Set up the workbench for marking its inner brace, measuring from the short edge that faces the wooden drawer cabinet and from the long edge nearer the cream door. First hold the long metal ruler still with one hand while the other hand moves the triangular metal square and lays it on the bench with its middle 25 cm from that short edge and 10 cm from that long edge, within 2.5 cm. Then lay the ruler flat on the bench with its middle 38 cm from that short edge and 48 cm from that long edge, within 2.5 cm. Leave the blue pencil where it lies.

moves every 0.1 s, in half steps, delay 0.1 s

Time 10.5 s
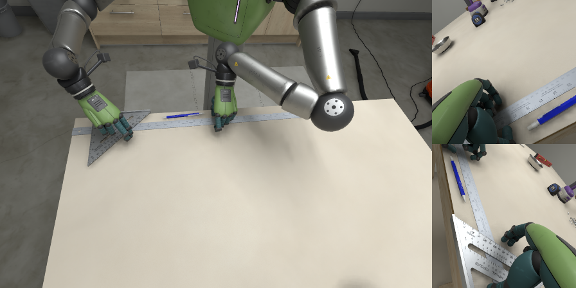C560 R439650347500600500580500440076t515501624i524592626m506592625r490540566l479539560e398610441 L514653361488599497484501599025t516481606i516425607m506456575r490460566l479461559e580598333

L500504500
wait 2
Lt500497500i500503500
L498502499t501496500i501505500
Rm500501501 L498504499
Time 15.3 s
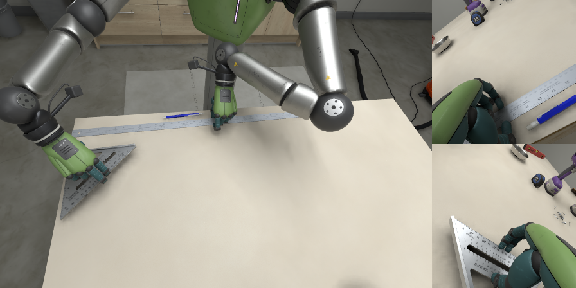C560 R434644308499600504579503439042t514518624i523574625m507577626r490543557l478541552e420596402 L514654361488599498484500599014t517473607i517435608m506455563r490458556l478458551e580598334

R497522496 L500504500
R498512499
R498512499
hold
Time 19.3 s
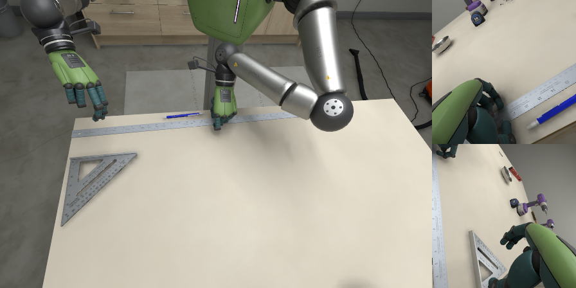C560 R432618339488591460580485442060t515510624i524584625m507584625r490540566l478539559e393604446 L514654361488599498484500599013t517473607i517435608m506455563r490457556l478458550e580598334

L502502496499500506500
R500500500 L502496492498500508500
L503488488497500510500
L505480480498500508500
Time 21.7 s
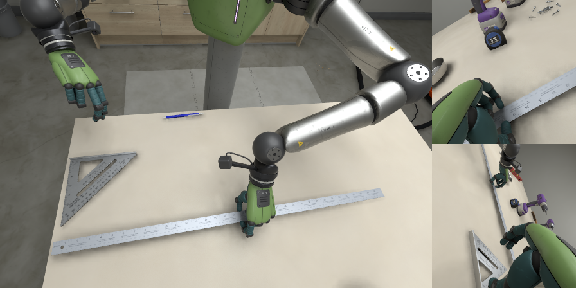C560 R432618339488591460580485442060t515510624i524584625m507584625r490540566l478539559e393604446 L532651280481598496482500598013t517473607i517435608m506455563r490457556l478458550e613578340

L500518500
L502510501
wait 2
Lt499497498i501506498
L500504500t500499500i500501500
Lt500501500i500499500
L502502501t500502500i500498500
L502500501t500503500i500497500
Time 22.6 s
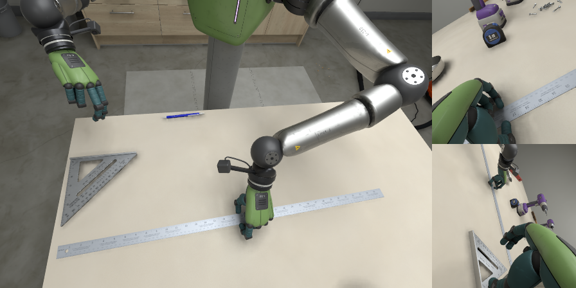C560 R432618339488591460580485442060t515510624i524584625m507584625r490540566l478539559e393604446 L532654280481598496481500598014t517473607i517434608m506455563r490457556l478458550e611579339

L502498501t499504500i499496500
L500490500t499509502i499491500m500501503r500502502l500501502
L500478500t498512504i498488502m500501506r500501504l500501503
L500458500t498514511i498485510r500503505l501502506
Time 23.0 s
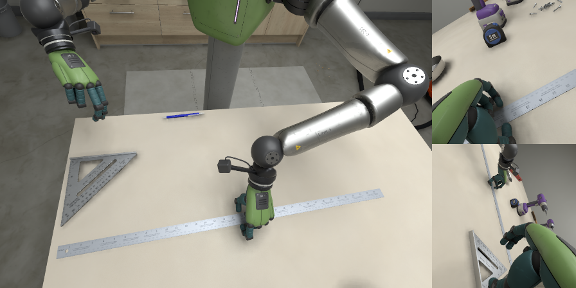C560 R432618339488591460580485442060t515510624i524584625m507584625r490540566l478539559e393604446 L532653280481598496481500598021t516478607i517430608m506455563r490458556l478458551e612579339

L504442502498500499500t499513515i499487517m500500506r500501506l501501504e513474504
L519426511487498494500t501509513m500500506e525470512
L536422522477496491500t503506507r500500504l500500502e540474523
L558430532472494489500t502502502i500498501m500500503
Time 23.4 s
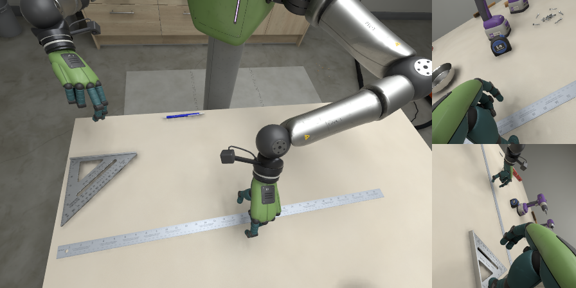C560 R432618339488591460580485442060t515510624i524584625m507584625r490540566l478539559e393604446 L534641281482598492481504598046t515495622i515411624m506456571r490460563l479460556e615574341

L575448538472494489500t499501501r500500502l500500502
L585458541472494489500r500500502l500500502
L582470541474494490500
L571476536477494489500
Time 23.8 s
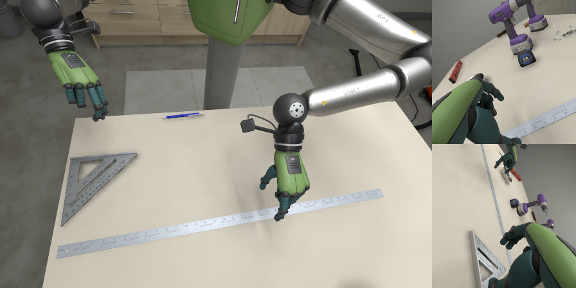C560 R432618339488591460580485442060t515510624i524584625m507584625r490540566l478539559e393604446 L549628288491595471478527594049t515497625i515410625m506456574r490460565l478460558e629571351

L558482528482496491500
L531490515491498496500l501501501
hold
L500500500500500500500
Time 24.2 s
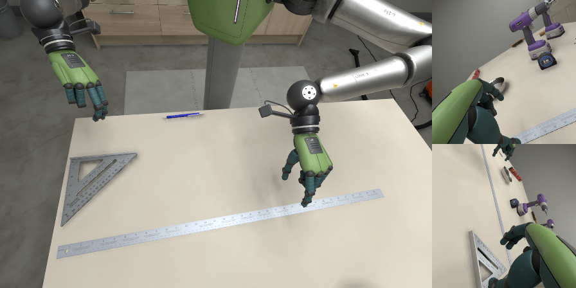C560 R432618339488591460580485442060t515510624i524584625m507584625r490540566l478539559e393604446 L562624293497591458477540588049t515497625i515410625m506456574r490460566l478461559e637571361

hold
hold
hold
hold
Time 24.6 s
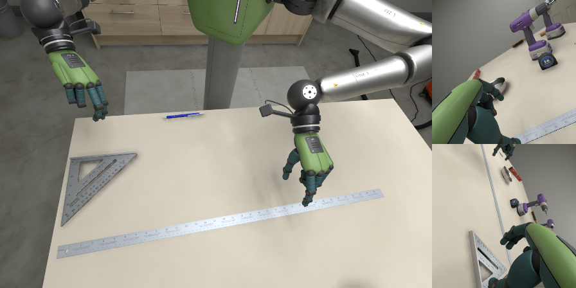C560 R432618339488591460580485442060t515510624i524584625m507584625r490540566l478539559e393604446 L562624294497591458477541588049t515497625i515410625m506456574r490460566l479461560e637571361

hold
hold
hold
hold
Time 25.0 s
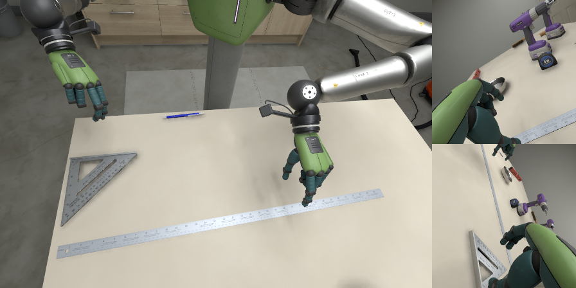C560 R432618339488591460580485442060t515510624i524584625m507584625r490540566l478539559e393604446 L562624293497591458477540588049t515497625i515410625m506456574r490460566l479461560e637571361

hold
hold
hold
hold
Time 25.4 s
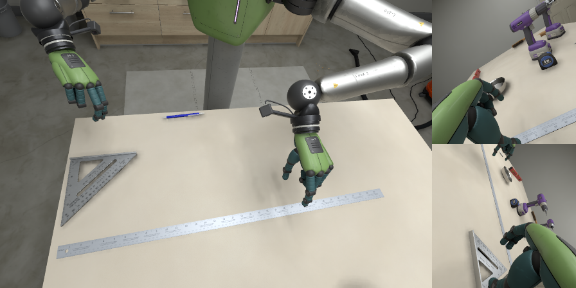C560 R432618339488591460580485442060t515510624i524584625m507584625r490540566l478539559e393604446 L562624293497591458477540588049t515497625i515410625m506456574r490460566l479461560e637571361

done
